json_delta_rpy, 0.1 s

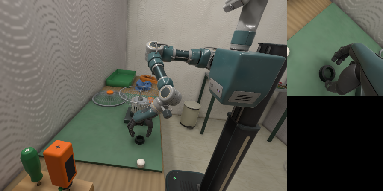R 430 140 53, 0 1 -100, 100 1 0, 49, tips 15 15 124, 24 79 126, 6 79 126, -10 40 66, -21 39 60. Base. Camera 420 621 464, 2 -91 -42, -99 -6 8

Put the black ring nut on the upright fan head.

{"arm": {"position": {"x": -0.3, "y": -0.3, "z": -5.7}}}
